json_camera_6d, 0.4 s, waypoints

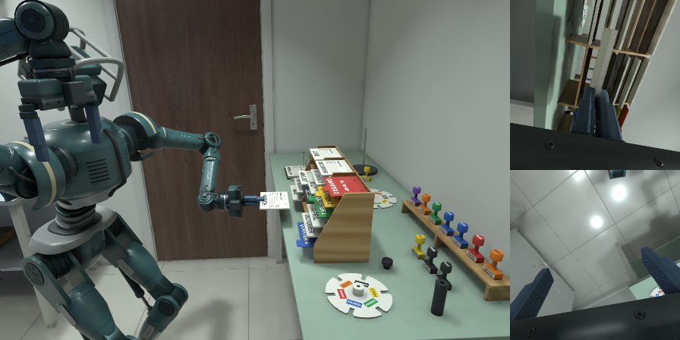R -339 -46 610, 4 94 33, 33 -33 88, 110. L 24 115 1233, 100 -2 -5, -4 -94 -33, 4. Base. Camera 594, -4 -94 -33
{"right": {"position": [-0.339, -0.046, 0.610], "rotation": [-0.942, -0.076, 0.326, 0.332, -0.328, 0.884], "gripper": 0.110}, "left": {"position": [0.024, 0.115, 1.233], "rotation": [0.041, -0.331, 0.943, -0.038, -0.943, -0.330], "gripper": 0.004}, "base": [0.000, 0.000, 0.000]}

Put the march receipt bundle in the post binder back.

{"right": {"position": [-0.339, -0.046, 0.610], "rotation": [-0.942, -0.076, 0.326, 0.332, -0.328, 0.885], "gripper": 0.110}, "left": {"position": [0.038, 0.032, 1.356], "rotation": [0.027, -0.333, 0.943, -0.011, -0.943, -0.333], "gripper": 0.000}, "base": [0.000, 0.000, 0.000]}
